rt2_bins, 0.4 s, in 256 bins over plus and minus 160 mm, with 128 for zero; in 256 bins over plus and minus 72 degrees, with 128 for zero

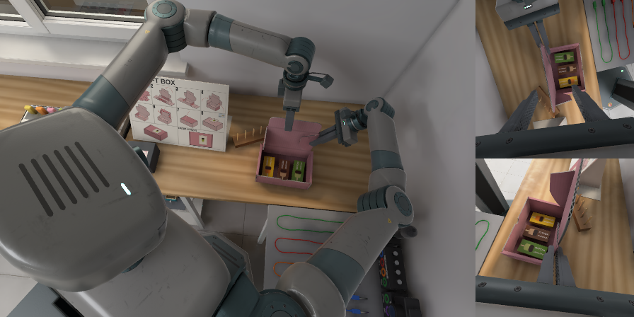R 687 -117 148, -31 50 -81, 85 53 0, 5. L 625 -16 306, 3 -8 -100, -92 -39 0, 76. Base. Camera 107 -161 1056, 35 24 -90, 57 -82 0

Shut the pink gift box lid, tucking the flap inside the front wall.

0 128 128 128 128 128 128 242 184 131 118 133 131 128 104 128 128 128
